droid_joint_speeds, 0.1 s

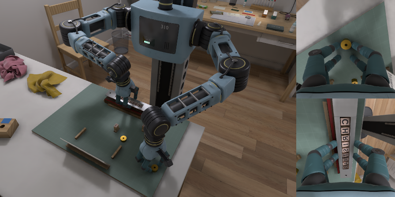R joints 89 20 -95 99 103 -88 -101, 363 -11 61, -27 0 -96, -96 1 27, 36, tips 19 -26 131, 19 26 131, -19 26 131, -19 -26 131. L joints 91 34 -104 71 -85 78 6, 573 214 25, 0 0 -100, 86 -51 0, 25, tips 19 21 130, 19 -19 130, -19 -19 130, -19 19 130. Torso joints 624. Base. Camera 915 352 659, -67 -32 -66, -46 89 4

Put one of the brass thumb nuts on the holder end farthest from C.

[-0.01, -0.02, -0.01, 0.00, -0.01, 0.01, 0.02, 0.82, 0.000, 0.000, 0.000, 0.000, 0.000, 0.000, 0.000, 0.000, 0.000, 0.000, 0.000, 0.000, 0.00, 0.00, 0.00, 0.01, 0.00, 0.00, 0.01, 0.70, 0.000, 0.000, 0.000, 0.000, 0.000, 0.000, 0.000, 0.000, 0.000, 0.000, 0.000, 0.000, 0.000, 0.000, 0.000, 0.00]
